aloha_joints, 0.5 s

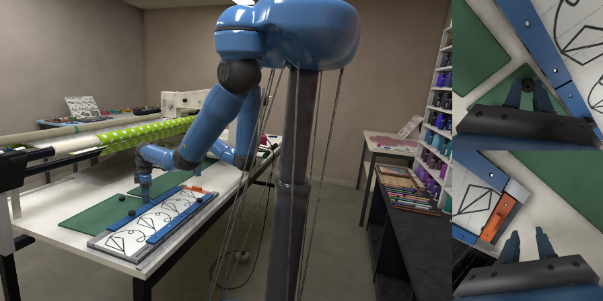R joints 33 -8 121 0 -112 115, 324 -376 938, 0 0 -100, 52 -85 0, 35. L joints -39 32 56 0 -88 67, 501 -127 884, 0 0 -100, -47 88 0, 26. Torso joints 777. Base. Camera 11 974 1422, 12 -96 -25, -99 -13 5
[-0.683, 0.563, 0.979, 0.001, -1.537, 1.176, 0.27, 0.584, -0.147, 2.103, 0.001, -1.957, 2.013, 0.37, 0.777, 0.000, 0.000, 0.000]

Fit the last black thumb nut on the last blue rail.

[-0.710, 0.292, 1.570, -0.005, -1.865, 1.169, 0.18, 0.341, -0.057, 2.007, -0.001, -1.949, 1.359, 0.37, 0.777, 0.000, 0.000, 0.000]
